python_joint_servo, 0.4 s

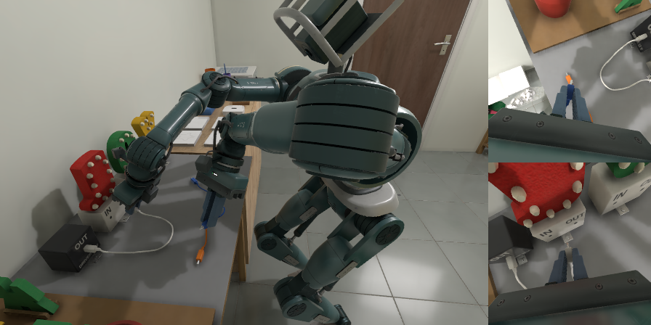R joints 103 -16 -118 48 -89 79 -83, 596 55 59, 41 -28 -87, -55 -83 1, 12. L joints 126 38 -120 132 82 -84 124, 400 189 96, 41 29 -87, 57 -82 0, 12. Torso joints 265. Base. Camera 390 592 481, -16 -84 -52, -98 21 -4
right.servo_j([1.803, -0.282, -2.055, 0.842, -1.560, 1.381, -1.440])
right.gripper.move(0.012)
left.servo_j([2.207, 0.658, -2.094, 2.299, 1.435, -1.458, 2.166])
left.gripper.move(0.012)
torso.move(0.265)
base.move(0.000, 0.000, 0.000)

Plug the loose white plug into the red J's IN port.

right.servo_j([1.756, -0.281, -2.048, 0.791, -1.600, 1.246, -1.677])
right.gripper.move(0.000)
left.gripper.move(0.000)
